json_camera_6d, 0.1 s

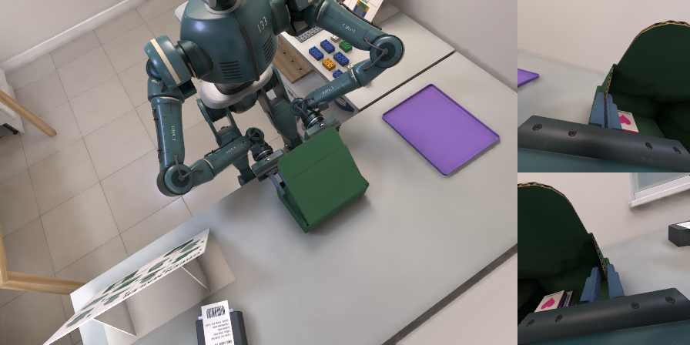R 83 53 919, 48 79 -39, -86 51 -5, 14. L 258 -60 943, 54 76 -36, -84 52 -17, 2. Base. Camera 1765, -14 -43 -89
{"right": {"position": [0.083, 0.053, 0.919], "rotation": [-0.158, -0.356, -0.921, -0.862, 0.505, -0.047], "gripper": 0.014}, "left": {"position": [0.258, -0.060, 0.943], "rotation": [-0.061, -0.397, -0.916, -0.837, 0.520, -0.170], "gripper": 0.002}, "base": [0.000, 0.000, 0.000]}

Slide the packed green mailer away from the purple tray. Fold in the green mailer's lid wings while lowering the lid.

{"right": {"position": [0.079, 0.046, 0.923], "rotation": [-0.158, -0.355, -0.921, -0.862, 0.504, -0.047], "gripper": 0.014}, "left": {"position": [0.258, -0.060, 0.943], "rotation": [-0.058, -0.400, -0.915, -0.840, 0.515, -0.172], "gripper": 0.000}, "base": [0.000, 0.000, 0.000]}
